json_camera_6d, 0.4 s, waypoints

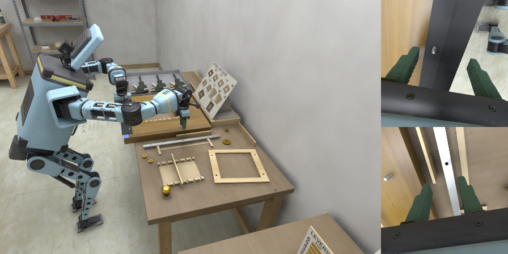R -45 -10 1463, -4 83 55, 29 54 -79, 40. L -454 -114 1683, -4 84 54, -95 13 -27, 74. Base. Camera 1712, 4 -84 -54
{"right": {"position": [-0.045, -0.010, 1.463], "rotation": [0.956, -0.129, 0.264, 0.291, 0.538, -0.791], "gripper": 0.040}, "left": {"position": [-0.454, -0.114, 1.683], "rotation": [0.303, 0.525, -0.796, -0.952, 0.134, -0.275], "gripper": 0.074}, "base": [0.000, 0.000, 0.000]}

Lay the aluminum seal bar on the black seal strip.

{"right": {"position": [-0.045, -0.010, 1.463], "rotation": [0.956, -0.129, 0.264, 0.291, 0.538, -0.791], "gripper": 0.040}, "left": {"position": [-0.482, -0.180, 1.739], "rotation": [0.687, 0.418, -0.594, -0.725, 0.347, -0.595], "gripper": 0.046}, "base": [0.000, 0.000, 0.000]}
